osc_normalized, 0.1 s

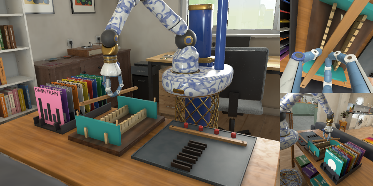R 471 -184 171, -1 -4 -100, 20 98 -4, 13, tips 0 -21 147, 6 10 143, -7 10 143. Base. Camera 1284 512 502, -79 -53 -30, -54 84 -4

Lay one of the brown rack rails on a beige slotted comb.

[0.011, -0.106, -0.024, -0.002, 0.000, 0.091, 1.00, 0.000, 0.000, 0.000, 0.000, 0.000, 0.000, 0.000, 0.000, 0.000, 0.000, 0.000, 0.000]
